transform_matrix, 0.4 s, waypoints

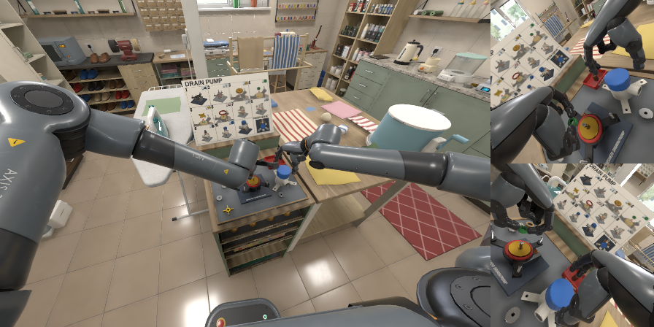R 588 -234 127, 0 1 -100, 90 44 1, 76, tips 17 1 124, 28 93 125, 6 93 125, -13 40 67. L 555 -79 129, 0 0 -100, -98 18 1, 4, tips 17 -33 107, 25 -60 108, 6 -46 63, -14 -43 56. Base. Head -6 46. Camera 131 -11 620, 70 -8 -71, -11 -99 0
right matrix: -0.443 0.896 0.002 0.588 0.896 0.443 0.013 -0.234 0.011 0.008 -1.000 0.127; gripper: 0.076; thumb: 0.017 0.001 0.124; index: 0.028 0.093 0.125; middle: 0.006 0.093 0.125; ring: -0.013 0.040 0.067
left matrix: -0.177 -0.984 -0.005 0.555 -0.984 0.177 0.003 -0.079 -0.002 0.005 -1.000 0.129; gripper: 0.004; thumb: 0.017 -0.033 0.107; index: 0.025 -0.060 0.108; middle: 0.006 -0.046 0.063; ring: -0.014 -0.043 0.056
base: 0.000 0.000 0.000
head: -0.111 0.794

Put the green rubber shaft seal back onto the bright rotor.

right matrix: -0.444 0.896 0.001 0.587 0.896 0.444 0.008 -0.234 0.006 0.005 -1.000 0.128; index: 0.027 0.092 0.125; ring: -0.013 0.040 0.066
left matrix: -0.157 -0.988 0.001 0.559 -0.988 0.157 0.000 -0.085 0.000 -0.001 -1.000 0.130; gripper: 0.000; thumb: 0.018 -0.037 0.106; index: 0.025 -0.056 0.106; ring: -0.013 -0.043 0.056
base: 0.000 0.000 0.001
head: -0.113 0.794
